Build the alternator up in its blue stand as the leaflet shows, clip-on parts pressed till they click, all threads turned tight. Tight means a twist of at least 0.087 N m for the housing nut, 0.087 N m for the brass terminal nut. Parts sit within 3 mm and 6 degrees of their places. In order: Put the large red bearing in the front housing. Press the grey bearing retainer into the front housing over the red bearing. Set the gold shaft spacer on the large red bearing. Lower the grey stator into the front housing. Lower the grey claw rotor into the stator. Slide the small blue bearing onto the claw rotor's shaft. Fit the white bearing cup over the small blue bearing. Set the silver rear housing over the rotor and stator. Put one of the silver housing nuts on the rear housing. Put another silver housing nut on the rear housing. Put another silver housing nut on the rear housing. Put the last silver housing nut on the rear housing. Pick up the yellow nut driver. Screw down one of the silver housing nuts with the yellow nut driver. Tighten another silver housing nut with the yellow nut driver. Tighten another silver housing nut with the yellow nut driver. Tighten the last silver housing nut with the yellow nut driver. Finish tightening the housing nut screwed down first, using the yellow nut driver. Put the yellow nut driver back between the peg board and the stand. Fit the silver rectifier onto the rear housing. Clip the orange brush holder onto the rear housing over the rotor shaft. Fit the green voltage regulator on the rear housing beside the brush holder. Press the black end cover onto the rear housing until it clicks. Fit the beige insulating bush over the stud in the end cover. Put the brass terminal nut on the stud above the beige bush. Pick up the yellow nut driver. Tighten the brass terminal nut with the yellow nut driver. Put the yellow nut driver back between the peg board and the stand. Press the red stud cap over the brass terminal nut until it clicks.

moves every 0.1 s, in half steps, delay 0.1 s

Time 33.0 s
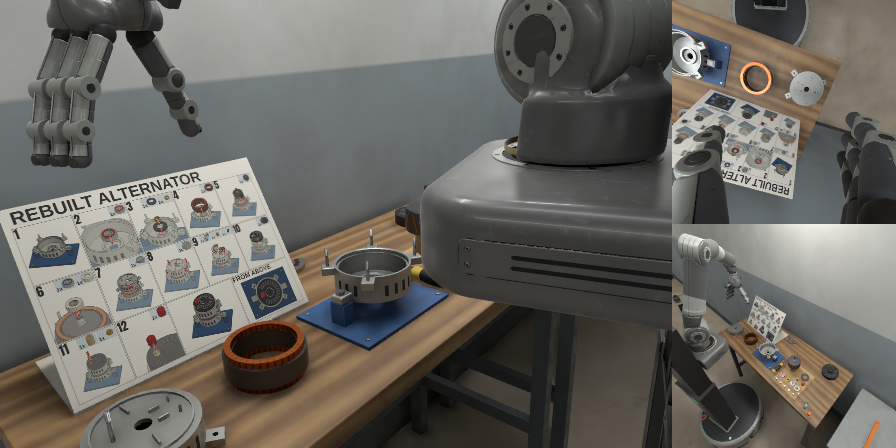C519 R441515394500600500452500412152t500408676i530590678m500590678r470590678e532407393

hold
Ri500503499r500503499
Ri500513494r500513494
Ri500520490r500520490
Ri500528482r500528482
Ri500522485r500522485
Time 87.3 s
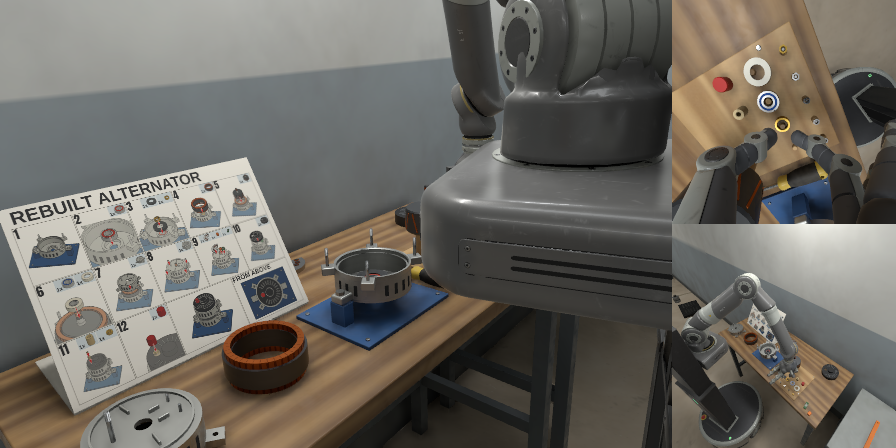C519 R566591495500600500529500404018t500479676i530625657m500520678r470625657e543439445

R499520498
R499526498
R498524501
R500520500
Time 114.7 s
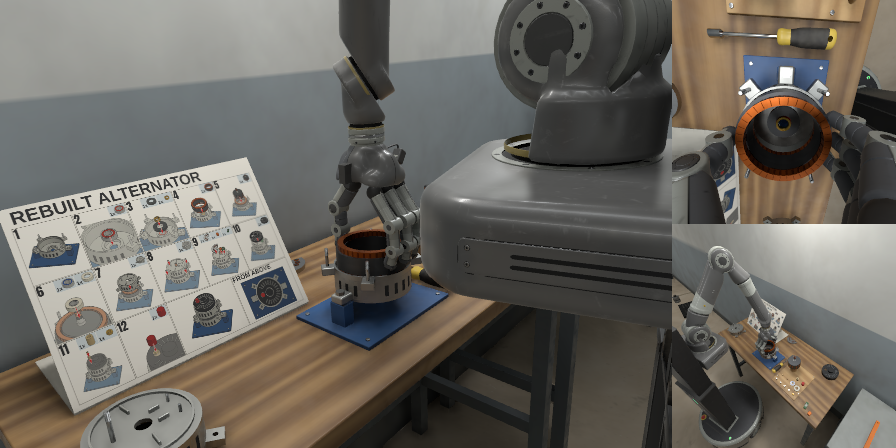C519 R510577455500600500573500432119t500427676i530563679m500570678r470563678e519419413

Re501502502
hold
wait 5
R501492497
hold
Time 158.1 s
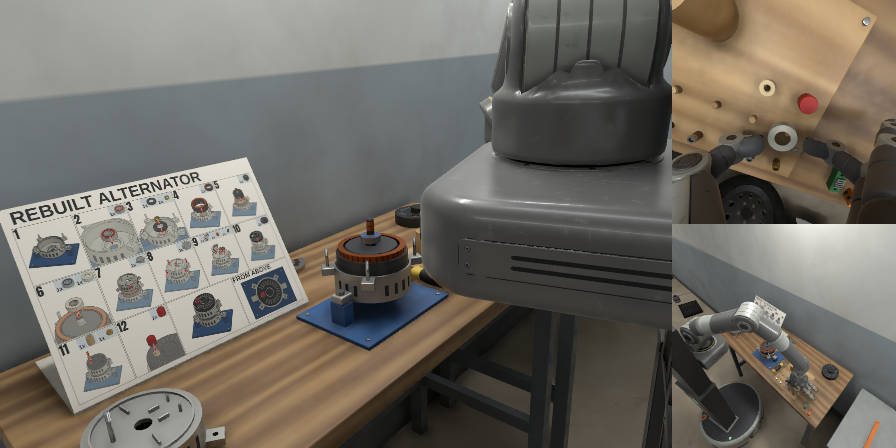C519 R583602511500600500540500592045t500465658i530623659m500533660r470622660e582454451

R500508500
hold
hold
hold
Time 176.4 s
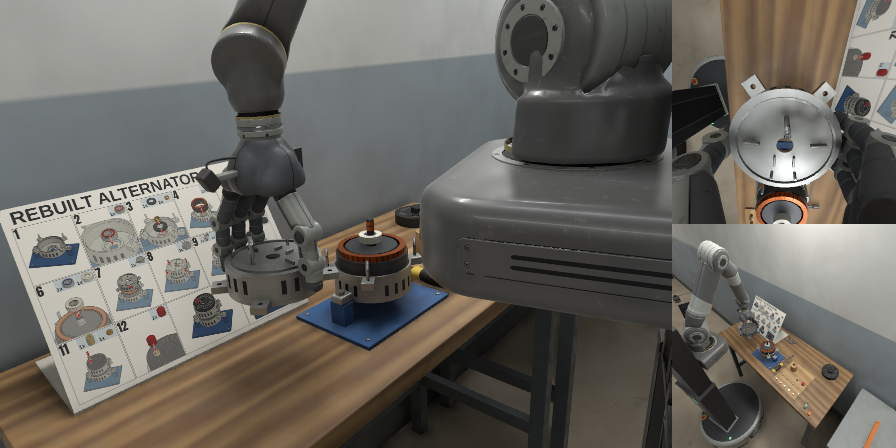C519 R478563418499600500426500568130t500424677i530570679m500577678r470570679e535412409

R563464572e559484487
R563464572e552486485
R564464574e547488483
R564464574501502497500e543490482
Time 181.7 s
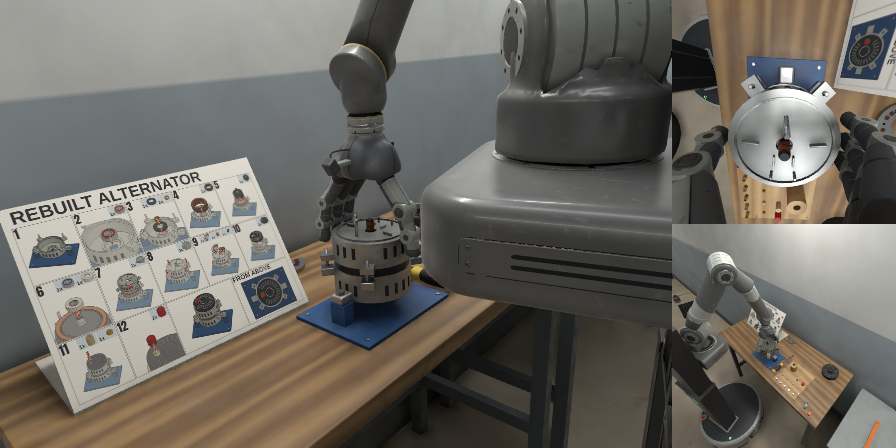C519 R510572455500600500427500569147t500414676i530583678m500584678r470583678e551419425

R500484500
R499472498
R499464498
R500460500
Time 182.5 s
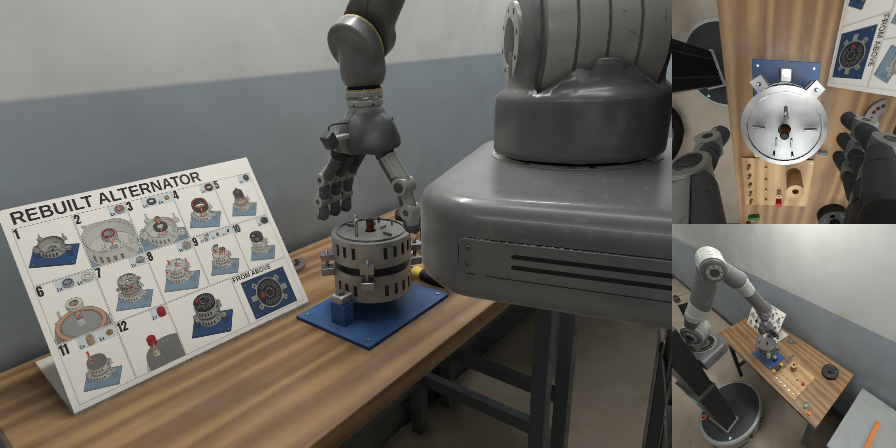C519 R510562455500600500427500569146t500414676i530583678m500584678r470584678e555413416

hold
hold
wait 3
Ri500503499r500502499
Rt500498500i500514496m500502500r500512496
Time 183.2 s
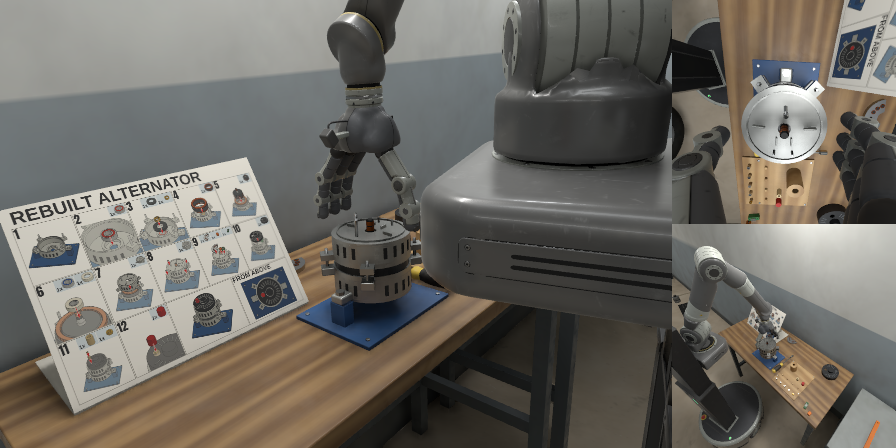C519 R510561455500600500427500569146t500414676i530583678m500584678r470584678e555413416

Rt500495500i500526490m500505500r500523491
Rt500494500i500528487m500506500r500532485
Rt500495500i500526484m500505500r500525486
Ri500518488m500502500r500515490
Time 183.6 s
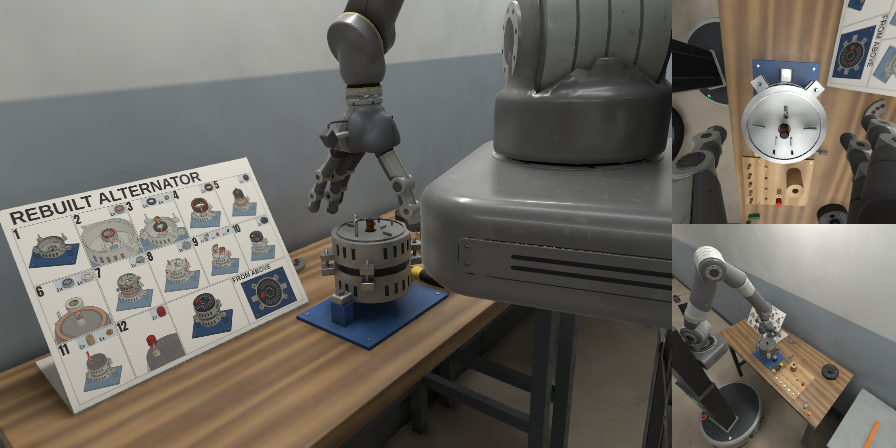C519 R510561455500600500427500569152t500408676i530613665m500590678r470615665e555413416

Ri500512491r500510492
Ri500505496
hold
Rt500509500m500491500
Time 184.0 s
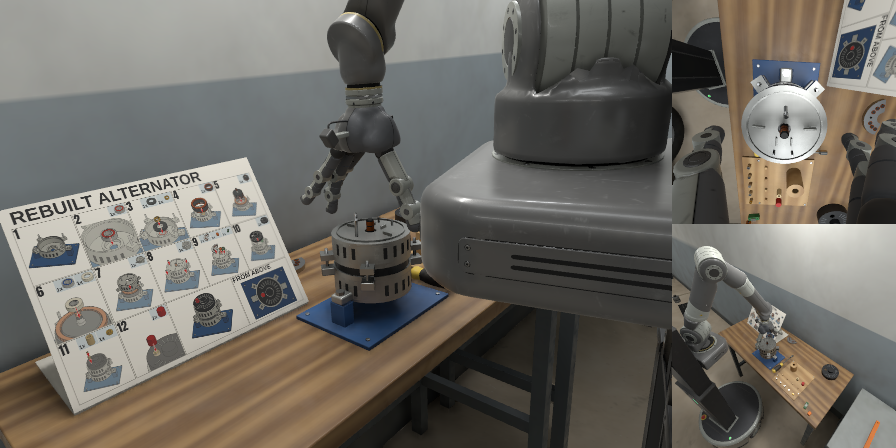C519 R510561455500600500427500569152t500407676i530622659m500591678r470624658e555413416

R500496500t500512500m500487500
R500490500t500511500m500488500
R500482500t500509499m500489499
R503474501500502500500t500508500m500489500
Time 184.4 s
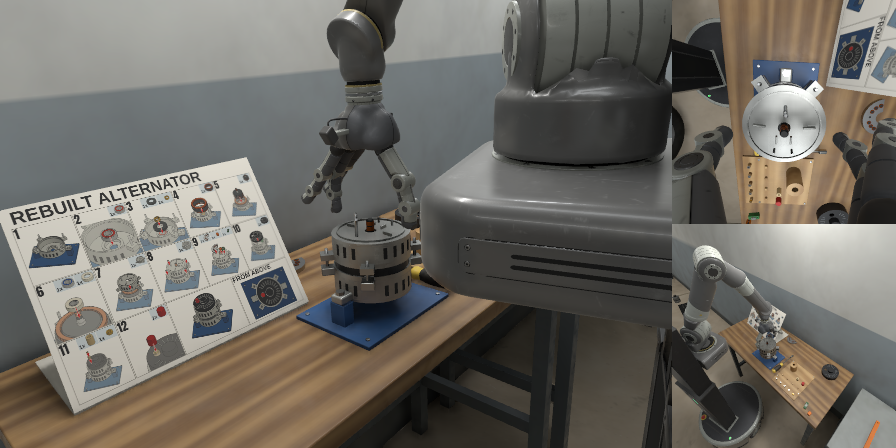C519 R510559455500600500427500569133t500420676i530621660m500576678r470624657e555412414

R505468503500508500500t500507500m500488500
R508470504500516500500t500507500m500488500
R515476506500528500500t500507499m500488500
R521486508500540500500t500507499m500488500
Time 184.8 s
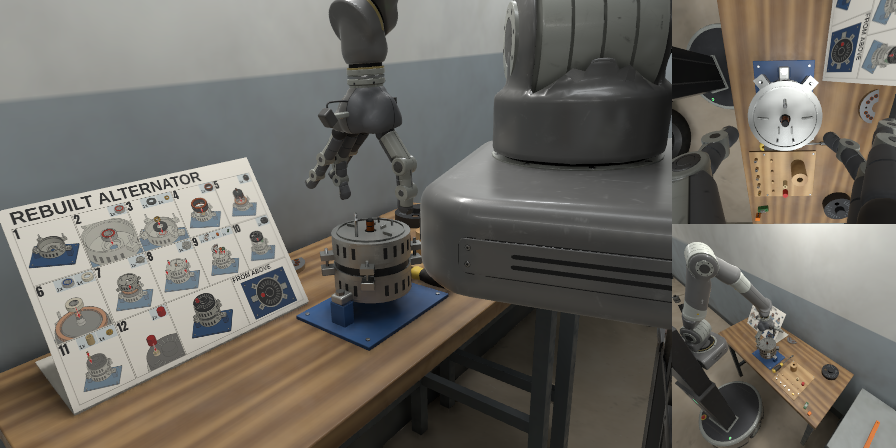C519 R512553456500600500437499578110t500428676i530621660m500561678r470624657e556409408

R528496510500550500500t500508499m500488500
R531504511498558501500t500509500m500488499
R533508512498564501500t500509500m500488493e505502503
R533510512500566500500t500510500m500488488e503502503
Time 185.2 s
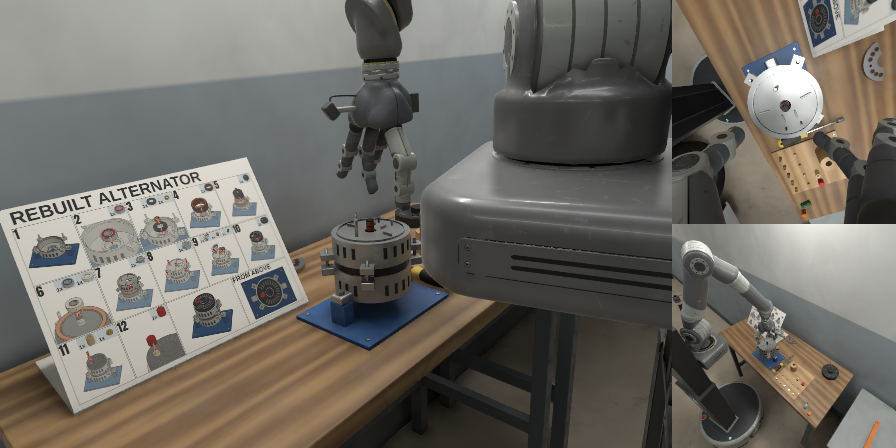C519 R519553459499600500477500597086t500437676i530621660m500546676r470624657e556409407

R535512512501566497500t500510500m500487484e501502504
R535512512499566498500t500510500m500489488e499502504
R535512512500566500500t500510499m500490494e497502505
R533510512502566499500t500512492m500490498e499502504
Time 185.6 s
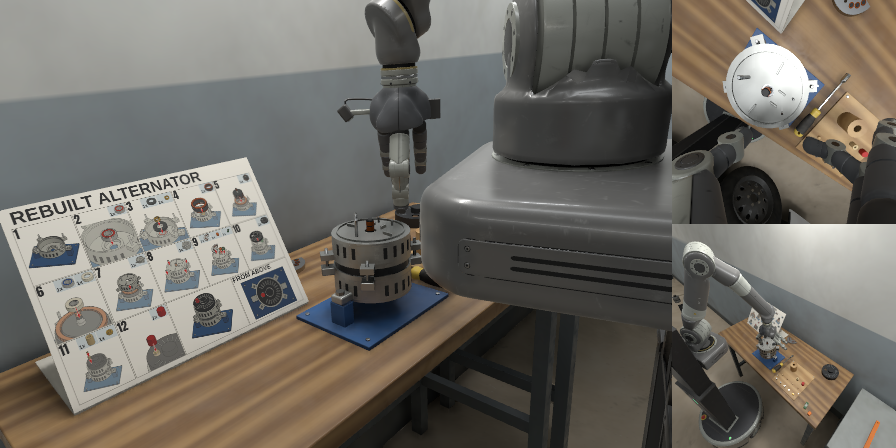C519 R527556461500600500529500596060t500448676i530621660m500531661r470624657e556409408

R533512512502566499500t500512487m500487499e500502506
R535512512500566500500t500512484m500489500e498504507
R535512512500566500500t500512488m500495500
R536510514500566500500t500509493m500497500
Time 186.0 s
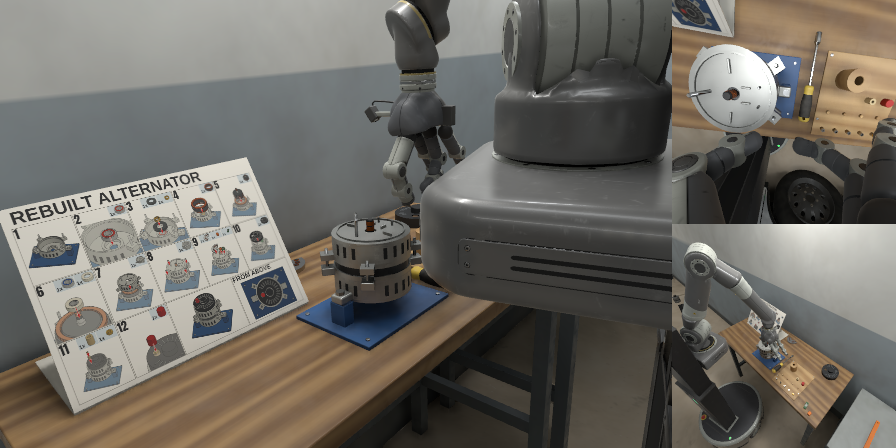C519 R535559464500600500573500568032t500464660i530621660m500519660r470624657e556410410

R536510514500566500500t500507498
R535510512501566497500t500505500
R533512512501566497500t500505501
R533512512500566500500t500507500
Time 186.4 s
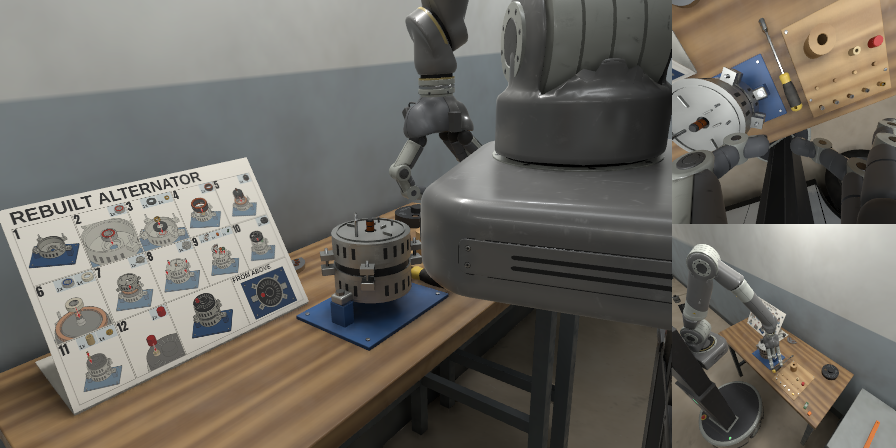C519 R542561467500600500596500529024t500471658i530621660m500518660r470624657e555411411

R535512512500564500500t500506500
R536510514502566499500t500506500e502506512
R533510512502566499500t500505500e502506514
R535512512500566500500t500501499m500498499e499508515
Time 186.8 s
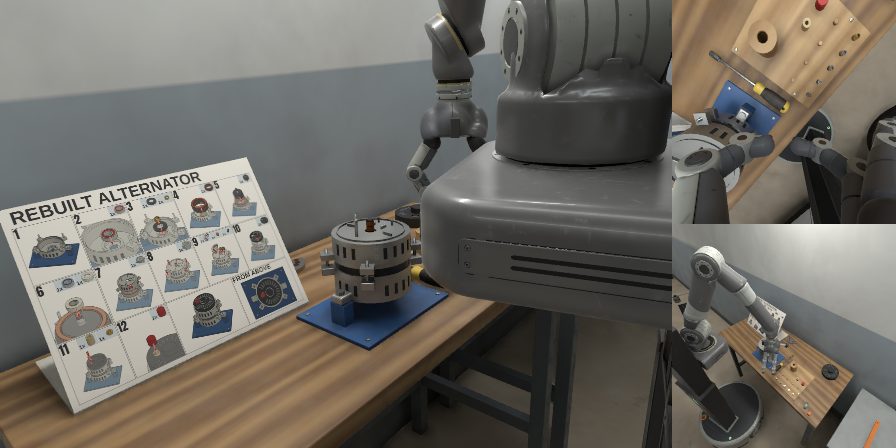C519 R550563470500600500597500477017t500477658i530621660m500518660r470624657e555412414

R536512514499566498500t500503498i500501499m500492497r500496504e497510516
R534510514499566498500t500501499i500504497m500498499r500499500
R535510512500566500500t500504499i500501499m500495498r500496503
R533514510502562499500t500501501i500505496m500504502r500502498
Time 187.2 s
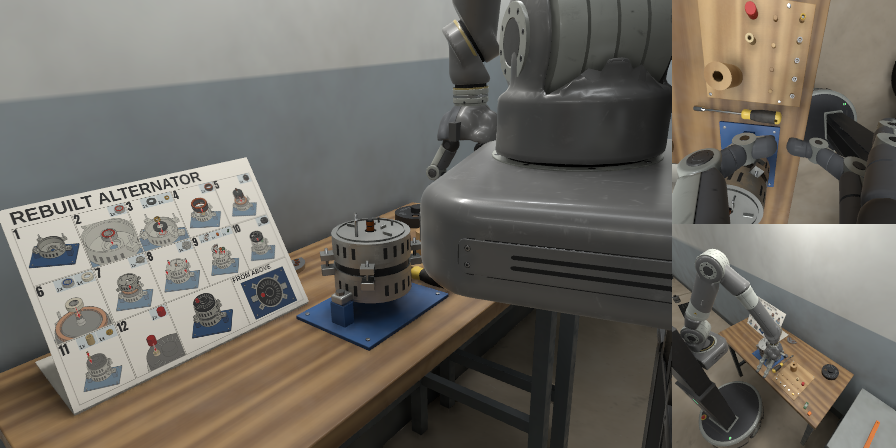C519 R558566473500600499572500431011t500479657i530621660m500513658r470622659e555414418

R531518511502556499500
R526526508499548498500
R519534506499536498500
R512544505502524499500
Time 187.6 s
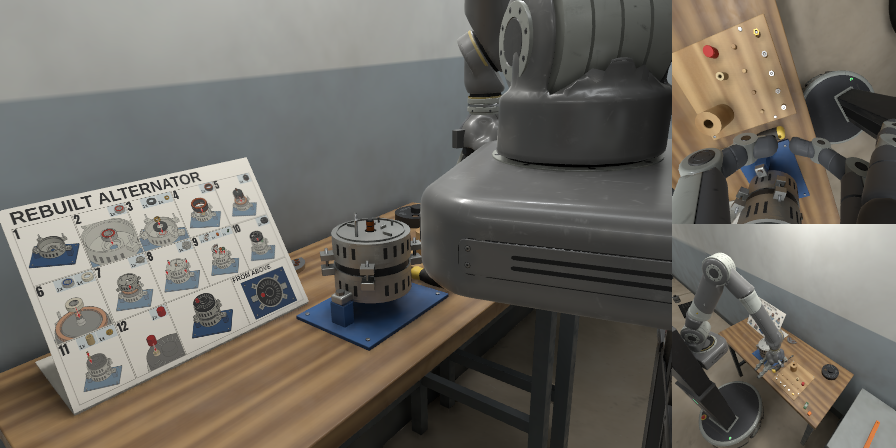C519 R564572475500600499536499407013t500480658i530623658m500517660r470624657e553419425

R509552503502514499500i500502498
R504556501500506500500
R500558500500502500500
R500554500e514534537
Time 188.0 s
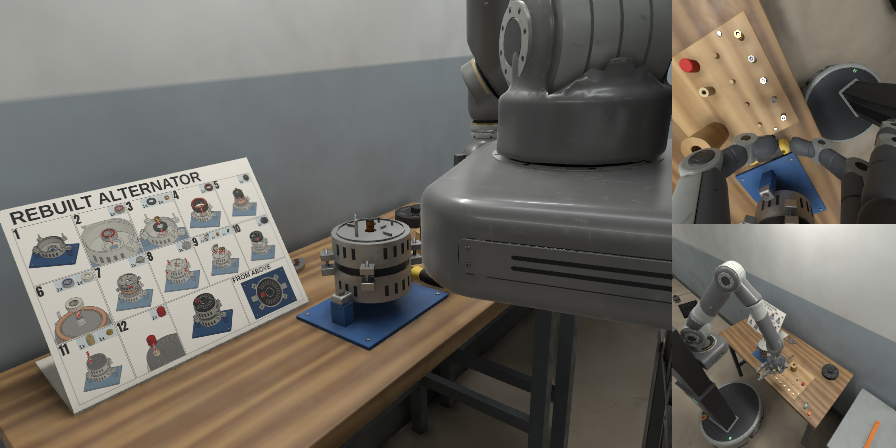C519 R565583476500600499529499404013t500480658i530623659m500517660r470624657e554424432

R500546500
R500538500
R499528498
R499518498
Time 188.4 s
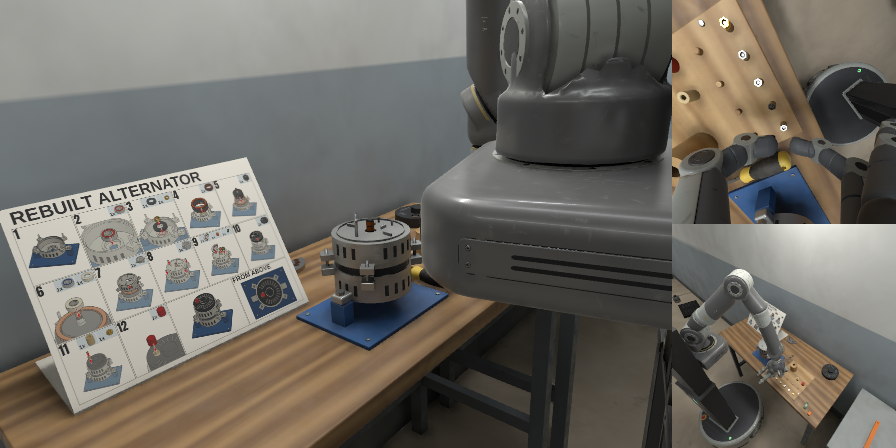C519 R566594475500600499529500404013t500480658i530623659m500517660r470624657e556433440

R500508500
hold
hold
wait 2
R500506500
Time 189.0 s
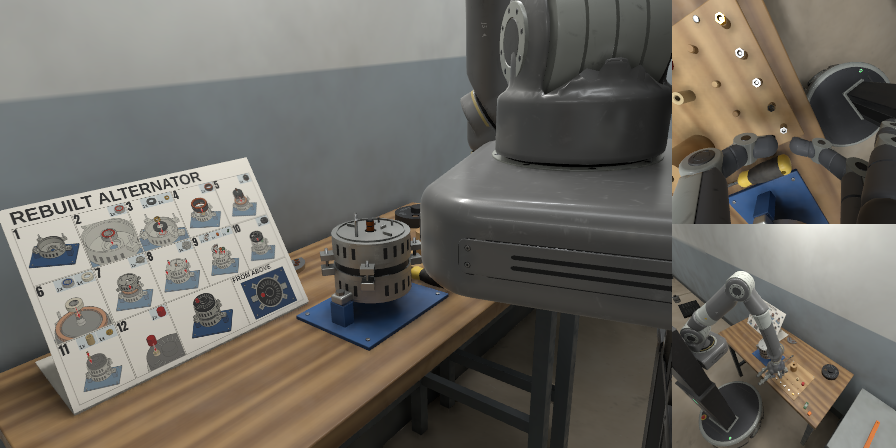C519 R566595475500600500529500404013t500480658i530623659m500517660r470624657e557433441

R499512498
R499520498
R500526500
R500526500
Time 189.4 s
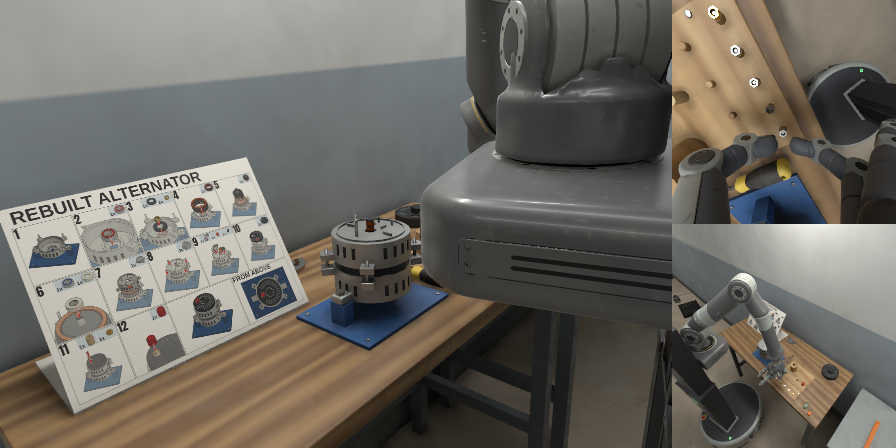C519 R565598475500600500529500404013t500480658i530623659m500517660r470624657e557435443

R500520500
R500512500
R500506500
hold
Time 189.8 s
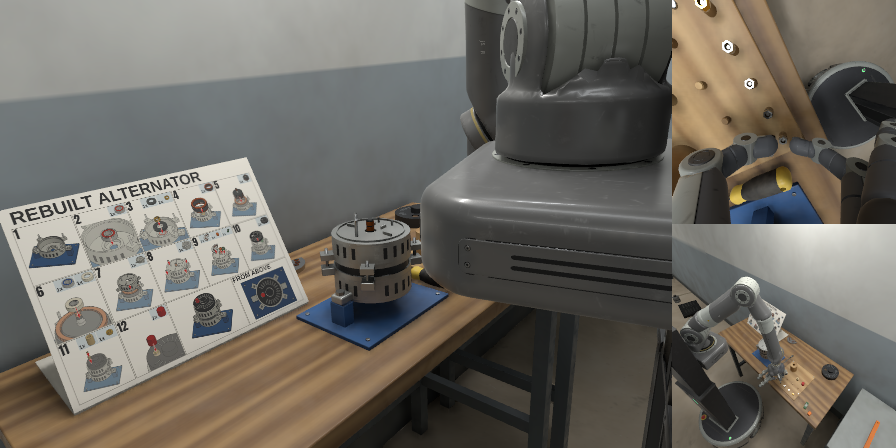C519 R565602475500600500529500404013t500480658i530623659m500517660r470624657e558439446

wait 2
R500500500500502500500t500505500i500502498m500495500
hold
Rt500505500m500495500
Rt500504500m500495500
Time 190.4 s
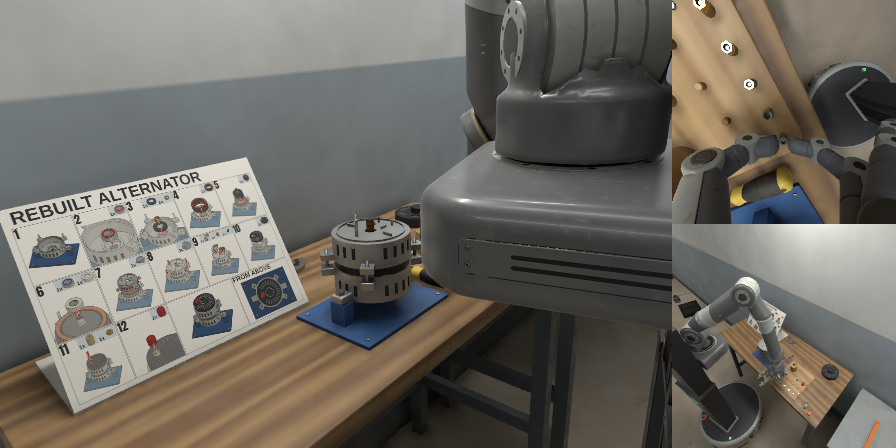C519 R565602475500600500528500404008t500483658i530622659m500514660r470624657e558439446

Rt500504500m500495500
Rt500499500m500499500
Rt500501498i500502498m500497497r500498502
Rt500502497i500497502m500494496r500493506
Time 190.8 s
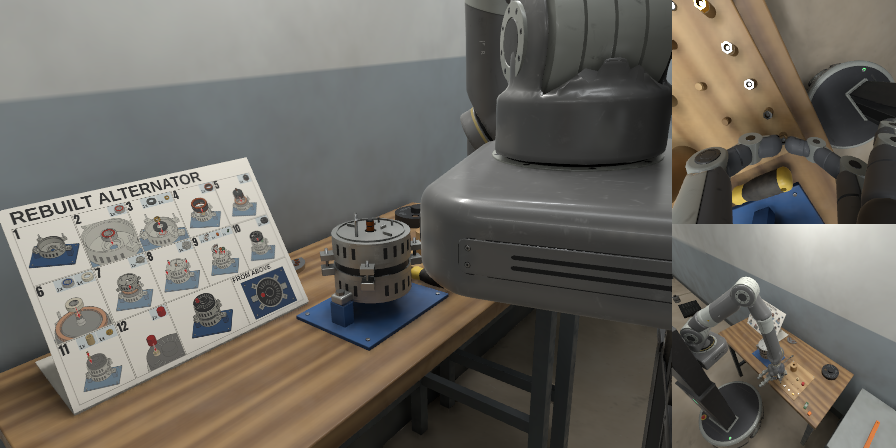C519 R566602475500600500528500404003t500485658i530622660m500511660r470624657e558439446

Ri500493506m500495497
Rt500504498i500492506r500492506
Ri500494504r500492506
Ri500495503r500492506
